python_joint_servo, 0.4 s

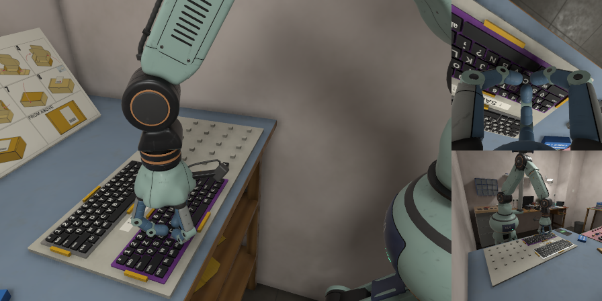R joints -20 32 109 -6 30 -66, 418 167 23, 1 0 -100, -2 100 0, 13, tips 0 -16 133, 13 7 133, -12 6 133. Torso joints 249. Base. Camera 180 513 435, 31 -80 -52, -94 -35 -2
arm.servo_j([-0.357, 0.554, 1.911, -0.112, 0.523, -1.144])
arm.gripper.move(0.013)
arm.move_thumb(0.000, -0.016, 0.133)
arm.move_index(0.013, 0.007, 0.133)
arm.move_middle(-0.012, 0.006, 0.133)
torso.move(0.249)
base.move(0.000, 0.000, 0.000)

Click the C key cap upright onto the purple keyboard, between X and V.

arm.servo_j([-0.355, 0.570, 1.908, -0.113, 0.511, -1.146])
arm.gripper.move(0.000)
arm.move_thumb(0.000, -0.012, 0.130)
arm.move_index(0.007, 0.004, 0.129)
arm.move_middle(-0.006, 0.004, 0.129)
